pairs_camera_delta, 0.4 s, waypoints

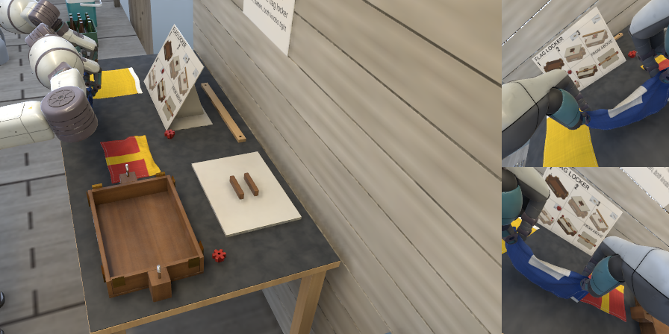R -585 -271 1702, -6 78 62, 93 -18 31, 0, tips 19 48 151, 25 66 153, 9 55 78. L -639 -381 1833, -6 78 63, -93 18 -31, 0, tips 17 -44 153, 26 -60 154, 9 -56 79. Base. Camera 1050, 7 -78 -62

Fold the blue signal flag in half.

R: position x=+55 y=+35 z=+55 rotation rx=-0.5 ry=-0.1 rz=+0.9 thumb thumb_x=+4 thumb_y=+15 thumb_z=-5 index index_x=+3 index_y=-15 index_z=-6 middle middle_x=+0 middle_y=+0 middle_z=+0 | L: position x=+55 y=+36 z=+57 rotation rx=-0.3 ry=-0.4 rz=+0.6 thumb thumb_x=+7 thumb_y=-24 thumb_z=-8 index index_x=+4 index_y=+20 index_z=-9 middle middle_x=+0 middle_y=+1 middle_z=+0 | base forward=+0 left=+0 turn_left=+0.0
